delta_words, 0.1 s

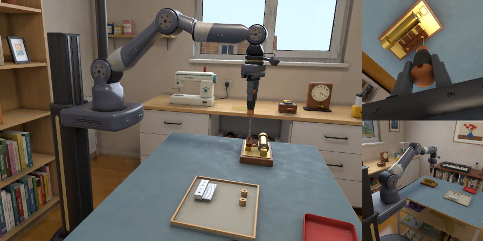R 270 176 1034, 1 100 1, -60 1 -80, 31. Base. Camera 422, 0 26 97, 100 -2 0

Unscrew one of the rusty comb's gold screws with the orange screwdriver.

R right 1 up 2 cw 25 close 9 B500500500
